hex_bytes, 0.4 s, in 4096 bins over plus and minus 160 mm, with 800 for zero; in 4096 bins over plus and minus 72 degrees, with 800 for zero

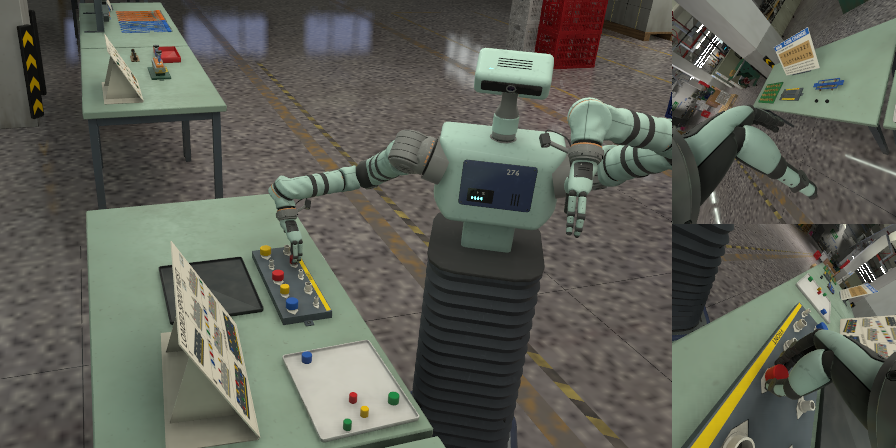R -79 1009 1801, 0 100 0, 31 1 -95, 20, tips 13 21 105, 17 54 106, 4 54 105. L 481 572 1212, 0 100 0, 20 0 98, 81, tips 13 10 103, 18 -89 104, 3 -90 105. Base. Camera 1056, 2 44 90, 100 -4 0

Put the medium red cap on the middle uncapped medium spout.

7FF7FE7FB800800800BB37F37A180B80684480980882A80D800800800800800800000800800800800800800800800800800800800
